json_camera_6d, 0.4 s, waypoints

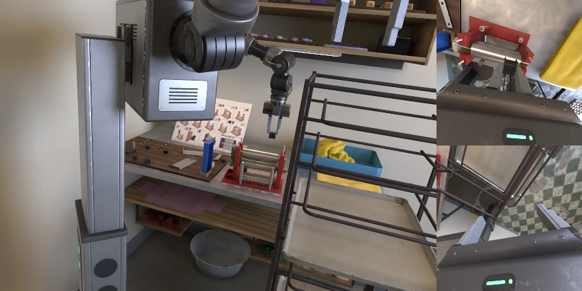R 269 -204 603, -10 94 32, 45 33 -83, 110. L 234 -61 1369, -11 94 32, 97 17 -18, 26. Base. Camera 1423, 10 -94 -32
{"right": {"position": [0.269, -0.204, 0.603], "rotation": [0.888, -0.058, 0.456, 0.448, 0.328, -0.832], "gripper": 0.110}, "left": {"position": [0.234, -0.061, 1.369], "rotation": [0.225, -0.288, 0.931, 0.969, 0.171, -0.181], "gripper": 0.026}, "base": [0.000, 0.000, 0.000]}

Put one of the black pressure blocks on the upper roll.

{"right": {"position": [0.269, -0.204, 0.603], "rotation": [0.888, -0.058, 0.456, 0.448, 0.329, -0.831], "gripper": 0.110}, "left": {"position": [0.281, -0.023, 1.350], "rotation": [0.249, -0.285, 0.926, 0.963, 0.170, -0.207], "gripper": 0.000}, "base": [0.000, 0.000, 0.000]}
